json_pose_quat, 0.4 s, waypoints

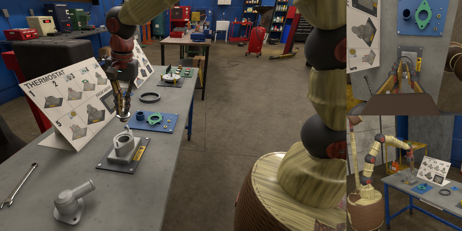R 635 131 1015, 15 0 -99, -88 -46 -14, 11. Camera 172 529 1325, 46 -73 -50, -84 -53 0
{"arm": {"position": [0.635, 0.131, 1.015], "rotation": [0.040, -0.851, 0.519, -0.066], "gripper": 0.011}}

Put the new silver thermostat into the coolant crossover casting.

{"arm": {"position": [0.616, 0.163, 0.995], "rotation": [-0.005, -0.828, 0.560, -0.003], "gripper": 0.000}}
